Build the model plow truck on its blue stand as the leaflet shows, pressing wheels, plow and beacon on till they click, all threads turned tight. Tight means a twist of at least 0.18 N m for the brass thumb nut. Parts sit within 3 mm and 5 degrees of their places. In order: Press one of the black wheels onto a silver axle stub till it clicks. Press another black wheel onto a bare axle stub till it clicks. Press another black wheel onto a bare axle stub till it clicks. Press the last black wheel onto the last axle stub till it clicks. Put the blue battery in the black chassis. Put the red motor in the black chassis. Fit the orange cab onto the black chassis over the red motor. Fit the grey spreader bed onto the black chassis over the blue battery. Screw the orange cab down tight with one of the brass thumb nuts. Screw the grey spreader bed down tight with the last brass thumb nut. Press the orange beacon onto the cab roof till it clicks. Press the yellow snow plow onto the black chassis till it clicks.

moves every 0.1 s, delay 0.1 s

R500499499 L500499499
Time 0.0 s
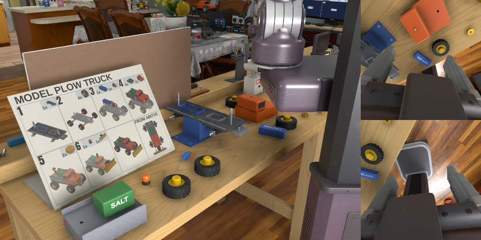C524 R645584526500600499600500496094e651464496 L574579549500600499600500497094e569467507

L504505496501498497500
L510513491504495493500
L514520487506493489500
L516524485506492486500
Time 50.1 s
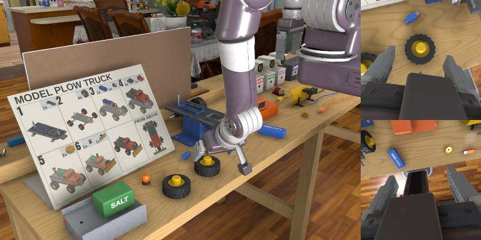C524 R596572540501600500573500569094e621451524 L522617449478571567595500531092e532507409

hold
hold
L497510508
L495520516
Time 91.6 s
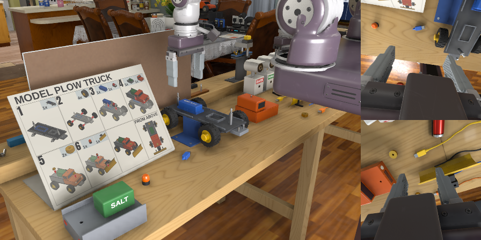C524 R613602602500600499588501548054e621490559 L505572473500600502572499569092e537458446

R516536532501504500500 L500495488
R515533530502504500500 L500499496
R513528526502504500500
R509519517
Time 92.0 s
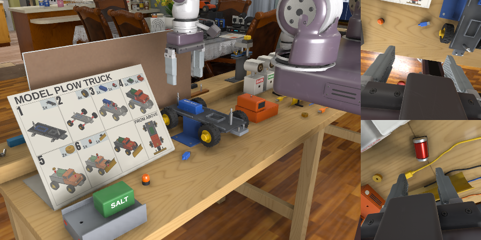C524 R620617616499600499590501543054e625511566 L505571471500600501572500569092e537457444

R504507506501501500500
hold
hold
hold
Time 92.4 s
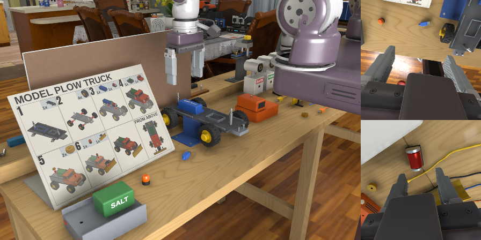C524 R621619617499600499591501542054e626514566 L505571470500600501572500569092e537457444

R500499500
R499501500
R495509501501501500500
R491518502
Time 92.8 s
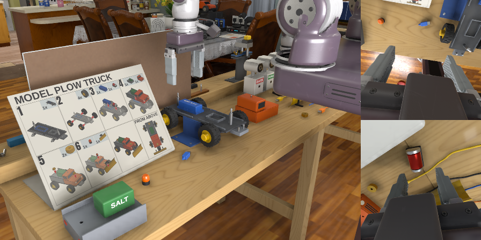C524 R620620618499600500591501542054e626515566 L505571470500600500572500569092e537457444

R493522502
R496523501
R499522500
R500519499
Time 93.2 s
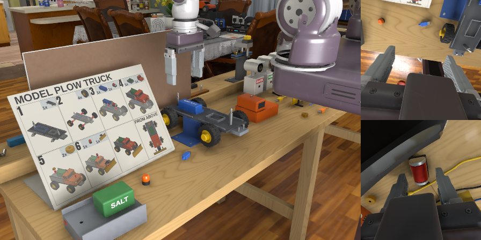C524 R618631619500600500591500541054e624529566 L504571470500600500572500569092e537457444

R500510499
R500502499
hold
hold
hold
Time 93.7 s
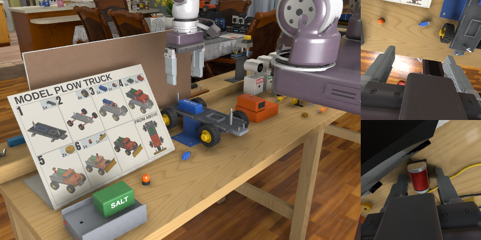C524 R618634619499600500591500541054e624532566 L505571470500600500572500569092e537457444

hold
hold
R499498499
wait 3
R500499499500500500460
R500498499500500500460
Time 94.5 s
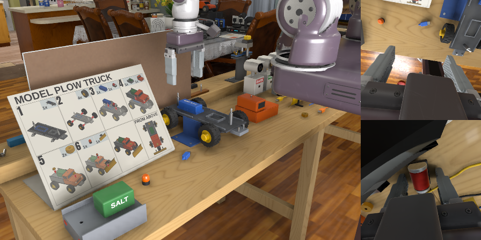C524 R617634619499600500591500541054e624532566 L505571470500600500572500569092e537457444

R500498498500500500460
R500498499500500500490
R503490498500500500490
R507476496501500500490
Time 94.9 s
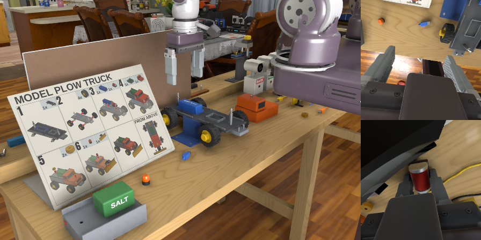C524 R617634619500600500591501541033e624532566 L505571470500600500572500569092e537457444

R503464490501499500500
R492457479500497499500
R482456470499496499500
R475459466499497500500
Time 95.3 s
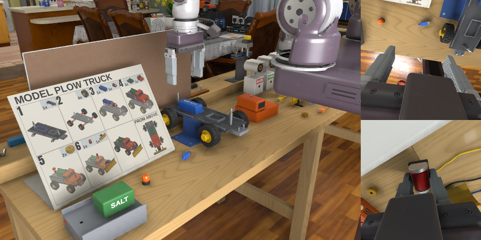C524 R617621615500600501590500543033e624513566 L505571471500600500572500569092e537457444

R472465463499497500500
R469472461499496500500
R467478459499496500500
R466483457499496500500
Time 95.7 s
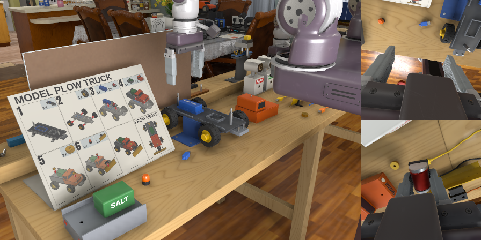C524 R604605597500600502587499549033e613489556 L504571470500600500572500569092e537457444

R465488456499496501500
R465491455499497501500
R465494455499497500500
R464497456499496500500
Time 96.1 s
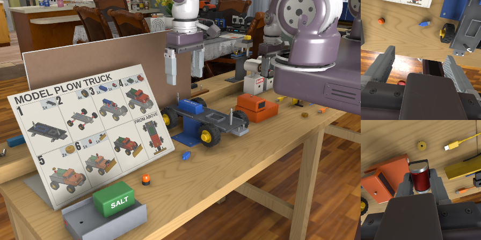C524 R591601581500600501585499552033e605483549 L504571470500600500572500569092e537457444

R464498455499496501500
R464498455499496501500
R465499455499496500500
R465499455499497500500
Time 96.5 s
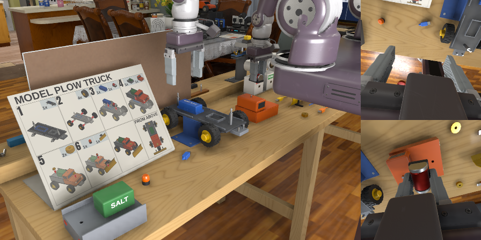C524 R573600560500600501582499558033e590479535 L504571470500600500572500569092e537457444

R465500454499497501500
R464500455500496501500
R464500456500496501500
R465500455499497501500
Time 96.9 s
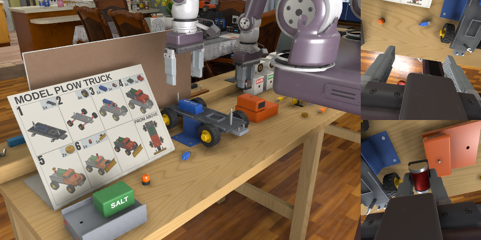C524 R559601543500600501579499562033e582479526 L504571470500600500572500569092e537457444

R465500455499496501500
R465501455499496500500
R465503455499497500500
R465507456499497501500
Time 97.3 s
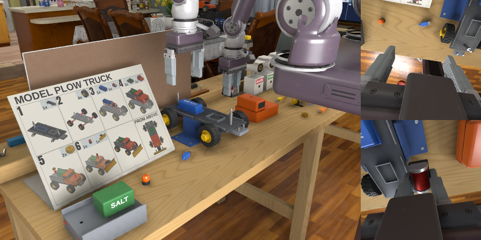C524 R544601524501600501575499566033e572481512 L504571470500600500572500569092e537457444

R471514463499496501500
R482523475
R491521487
R497510495500499501500
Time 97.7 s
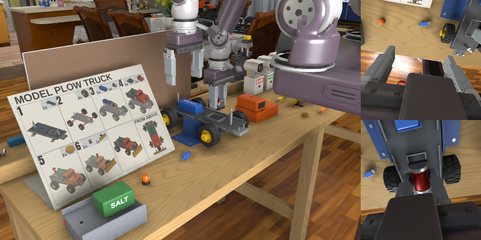C524 R531609509501600500572499569033e564491501 L504571470500600501572500569092e537457444

hold
hold
hold
hold
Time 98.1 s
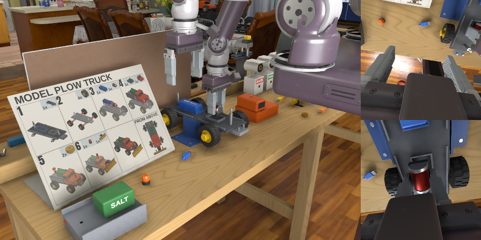C524 R531611508500600500572500570033e564492501 L504571470500600501572500569092e537457444

hold
R501499501
R502499501
hold
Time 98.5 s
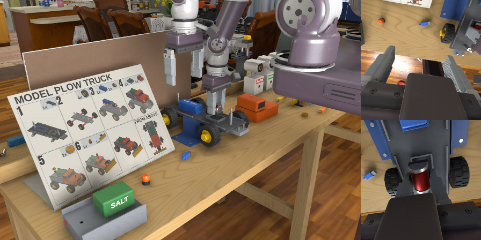C524 R531611508500600500572500570033e563492501 L504571470500600501572500569092e537457444

hold
hold
R502500500500500497500
R504502501501500493500
R504503501501500492500
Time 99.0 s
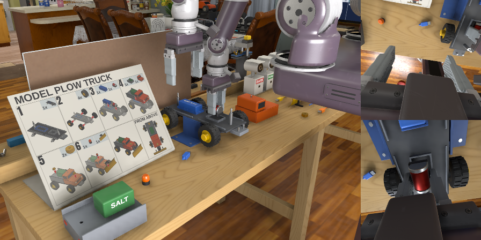C524 R531611508502600500572498570033e563492501 L504571470500600501572500569092e537457444

R503502501501500493500
R503502501501500496500
R502503500
R501502500
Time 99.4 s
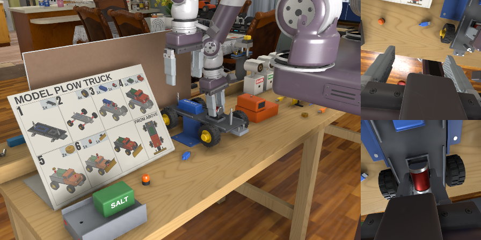C524 R532613509512599502571490570033e561497501 L504571470500600501572500569092e537457444

hold
R500499500
R499499500
R499500500500500501500
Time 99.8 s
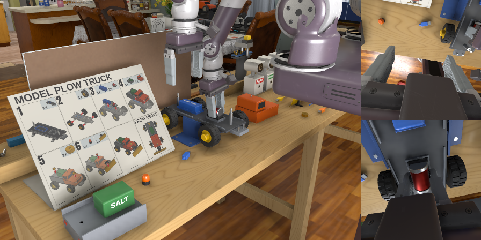C524 R532614509512599502571490570033e561497501 L504571470500600501572500569092e537457444

R500501500500500503500
R501502499499500505500
R502502500499500507500
R501502500499500506500
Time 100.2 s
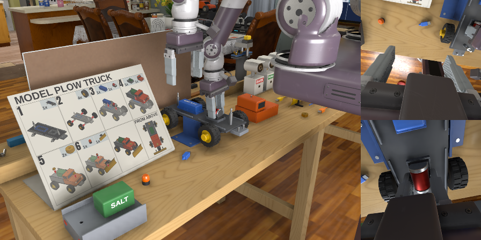C524 R532615509507600501572494570033e562497501 L504571470500600501572500569092e537457444

R502503500499500504500
hold
hold
hold
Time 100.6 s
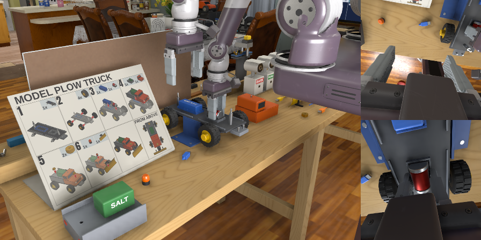C524 R532616509501600500572499570033e562496502 L504571470500600501572500569092e537457444

R502500500500500500510
hold
hold
hold
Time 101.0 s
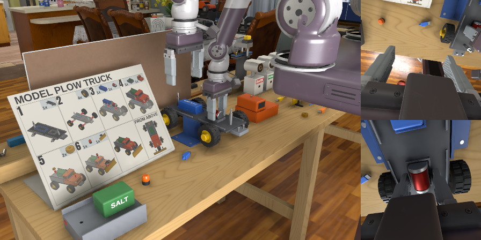C524 R532616509501600500572499570043e562496502 L504571470500600501572500569092e537458444

R501493500 L507499494
R501481500 L517499483
R506474505 L523498476
R516474515500501500500 L525498475
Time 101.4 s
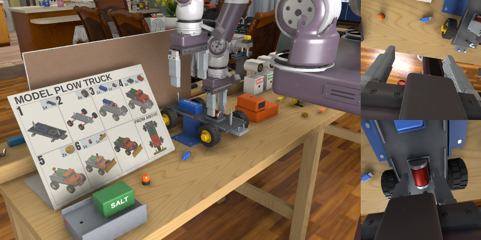C524 R532611509501600500572499570043e563493502 L508571465500600501572499569092e539456442

R524481526500502500500 L519499481
R530490535500502500500 L509500492
R532496539500502500500
R534499540500502500500 L501499501
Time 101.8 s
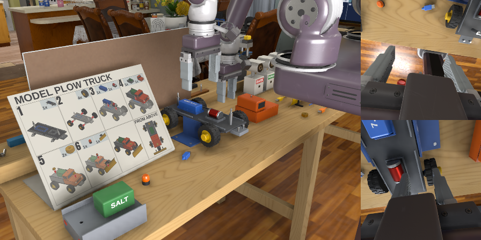C524 R543604521500600500573500568043e570484509 L515571459500600501572499569092e544454438

R535501539501502500500
R535501538501502500500
R535501538501502500500
R535501539501502500500
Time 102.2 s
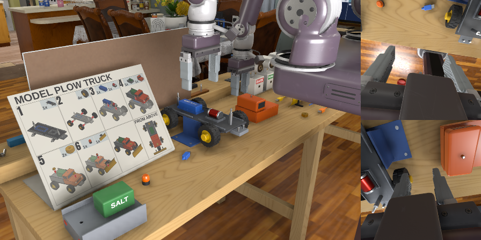C524 R557605538500600500575500566043e578482522 L515571459500600501572499569092e544454438

R532501537500502500500
R527501531500502499500
R519501521
R509500509501501500500
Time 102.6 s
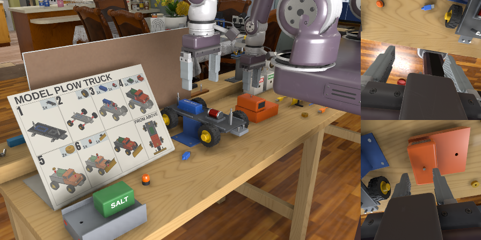C524 R570605553500600499577501564043e588483535 L515571459500600501572500569092e544454438

hold
hold
hold
hold
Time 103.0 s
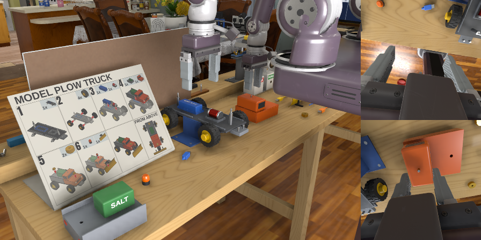C524 R571605554500600500578501563043e588483535 L515571459500600501572500569092e544454438

R501500500
L501499500
hold
L501500500
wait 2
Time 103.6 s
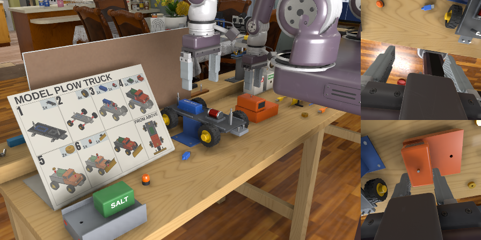C524 R571605554500600500578500563043e588483535 L515571459500600501572500569092e544454438

R501499499500500500535
hold
hold
R500499500
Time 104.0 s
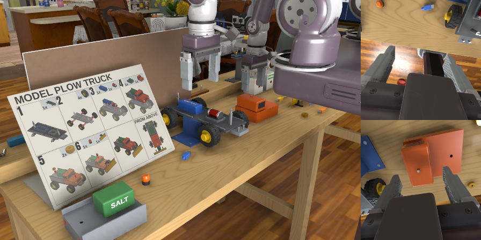C524 R571605554500600500578500563078e588483535 L515571459500600501572500569092e544454438

R500501500
R500510497
R500519495
R500523497501499500500
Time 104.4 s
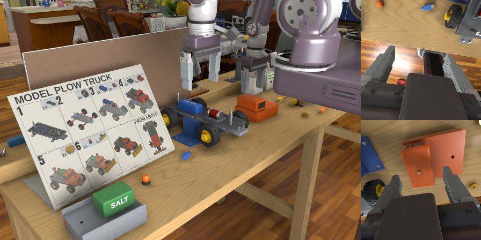C524 R570609553500600500578500563078e588484536 L515571459500600501572500569092e544454438

R500522499
R500520499500500500500
R501518500
R501510500
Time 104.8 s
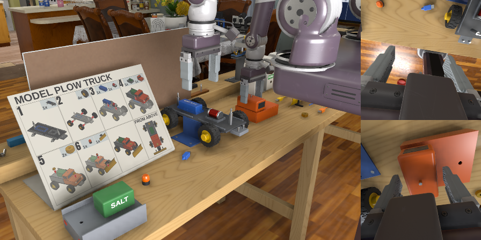C524 R570618553500600500577500564078e585493538 L515571459500600501572500569092e544454438

R501502499
hold
L501499499
R500500500500500500460
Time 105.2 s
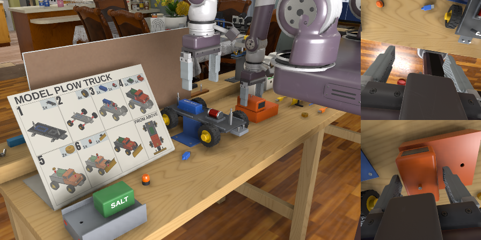C524 R570620553500600500577500563078e584496538 L515571459500600501572500569092e544454438

R500500500500500500460
R501499500500500500460
R501499499500500500490
R501497499500500500490
R500486499500502500490
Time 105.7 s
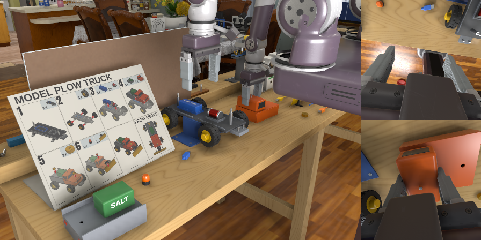C524 R570620553500600500577500563057e584496538 L515571459500600501572500569092e544454438

R499475498500506501500
R495471493500511500500
R490472488500516500500
R486474486500518500500
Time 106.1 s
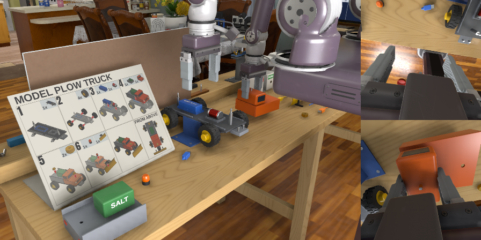C524 R568610551500600500585500553057e585486533 L515571459500600500572500569092e544454438

R484476484500519500500
R483478483499519500500
R483479483499518500500
R483479482500518500500
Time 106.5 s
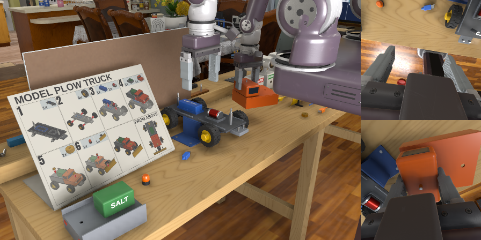C524 R562601545500600501595500530057e584480527 L515571459500600500572500569092e544454438

R482479482500519500500e494486483
R482481481499519501500e494487485 Le498498502
R481483481499519501500
R480484480500518500500
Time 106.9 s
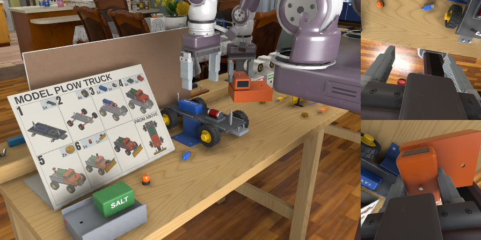C524 R554592537500600501600500501057e581473520 L515571459500600501572500569092e543453438

R479484480500518500500
R480487479500519501500
R480489479500519501500
R478490479499519500500
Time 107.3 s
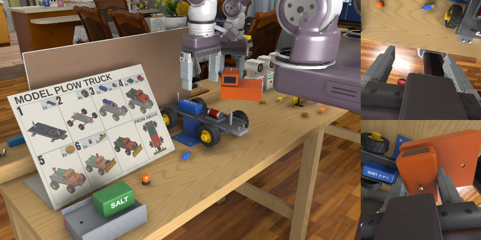C524 R544586529500600501596500473057e579470512 L515571459500600501572500569092e543453438

R478493478499519500500
R478496478500518501500
R478498479500518501500
R482506481500518501500
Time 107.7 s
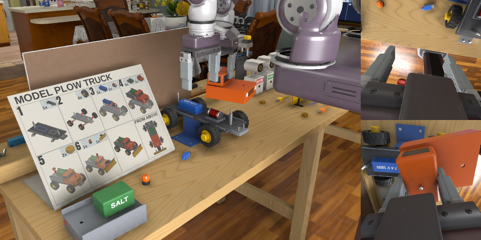C524 R534584519501600501584500446057e575471506 L515571459500600501572500569092e543453438

R486516485500517501500
R492526492500510500500
R498531498
R502521501
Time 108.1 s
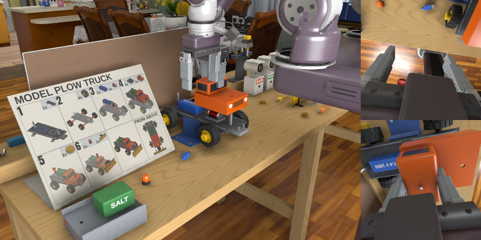C524 R527590513501600501570500428057e569478502 L515571459500600501572500569092e543453438

R503506501500500501500
R502499500
hold
hold
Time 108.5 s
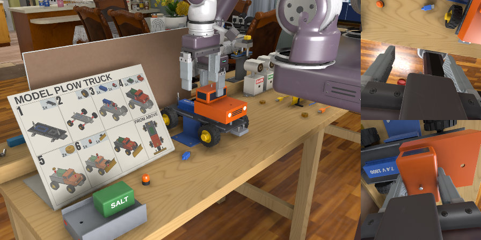C524 R527596513501600501570500428057e567482503 L515571459500600501572500569092e544453438

R502501501499500500500
R502503501498501499500
R502503501
R502502500
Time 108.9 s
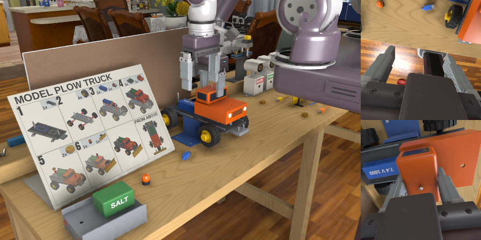C524 R528597513502600499569498428057e567483504 L515571459500600501572500569092e543453438

R502502500
R502503499
R501503500
R501503500
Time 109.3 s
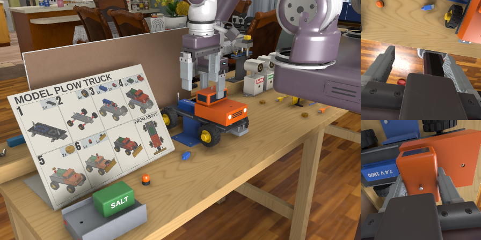C524 R528599513502600499569498428057e566484504 L515571459500600501572500569092e543453438

hold
hold
hold
hold
R501501500
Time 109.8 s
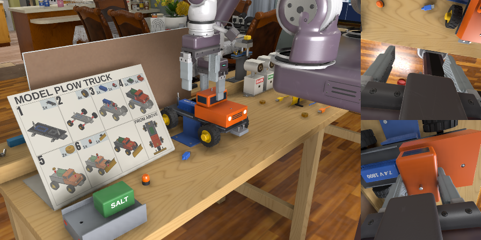C524 R528600513502600499569498428057e566485504 L515571459500600501572500569092e543453438

R501504500
R501504500
R501503500
R502503500
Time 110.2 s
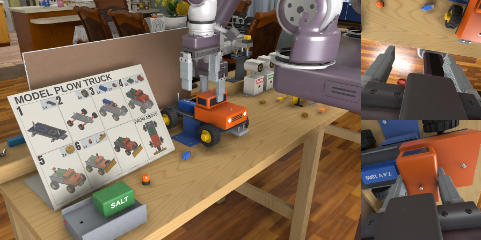C524 R528602513502600499569498428057e565487504 L515571459500600501572500569092e543453438

R502502500
hold
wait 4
R502499499
hold
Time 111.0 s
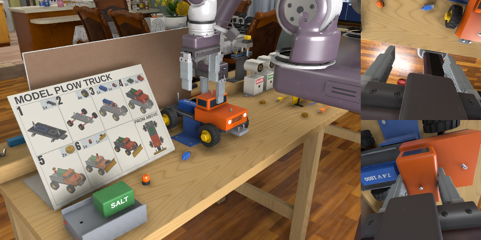C524 R528602513502600499569498428057e565487504 L515571459500600501572500569092e543453438

hold
hold
R501499500500500501510
hold
hold
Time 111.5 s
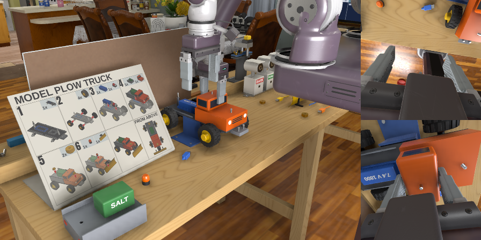C524 R528602513501600500569499428067e565487504 L515571459500600501572500569092e543453438

hold
R501492500 L496502494
R501480500 L487509484
R505473503500497500500 L479515475
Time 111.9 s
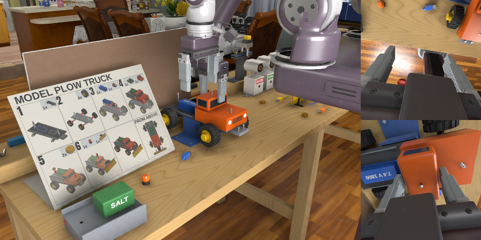C524 R528598513501600500569499428067e567484504 L512573456500600501572499569092e541455438

R513472507500492499500 L472518469499501500500
R522478513500487500500 L470519466
R532487520500484500500 L469520466499501501500
R538493523500482500500 L470520466
